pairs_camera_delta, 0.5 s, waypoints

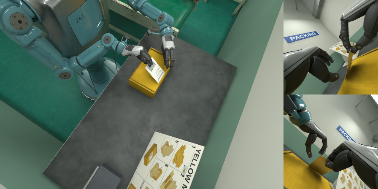R 39 -153 722, 68 60 42, 52 2 -86, 0, tips 15 40 123, 21 51 125, 5 53 123. L 126 -151 732, 6 90 44, -11 -43 90, 40, tips 15 -19 125, 21 -74 125, 4 -74 126. Base. Camera 1581, 4 -33 -94

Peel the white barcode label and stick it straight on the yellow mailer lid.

R: position x=-15 y=+0 z=+28 rotation rx=+1.6 ry=-2.6 rz=+1.0 grip=+1 thumb thumb_x=+2 thumb_y=+6 thumb_z=-2 index index_x=+0 index_y=-6 index_z=-3 middle middle_x=-1 middle_y=-2 middle_z=+0 | L: position x=-27 y=+52 z=+5 rotation rx=+0.0 ry=+0.3 rz=+0.5 grip=-1 thumb thumb_x=+0 thumb_y=+0 thumb_z=+0 index index_x=+0 index_y=+0 index_z=+0 middle middle_x=+0 middle_y=+0 middle_z=+0 | base forward=+0 left=+0 turn_left=+0.0
